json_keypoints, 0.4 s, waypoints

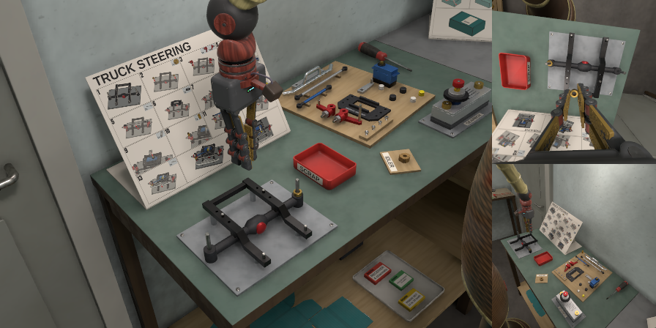R 486 367 1033, 0 -1 -100, -25 97 -1, 15. Base. Camera -200 773 1621, 68 -40 -61, -55 -83 -7
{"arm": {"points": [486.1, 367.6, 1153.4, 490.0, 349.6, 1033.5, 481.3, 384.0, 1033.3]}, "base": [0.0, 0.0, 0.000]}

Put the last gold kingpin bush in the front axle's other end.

{"arm": {"points": [427.6, 490.5, 1136.4, 431.6, 474.3, 1016.5, 423.0, 505.7, 1016.4]}, "base": [0.2, 0.0, 0.000]}
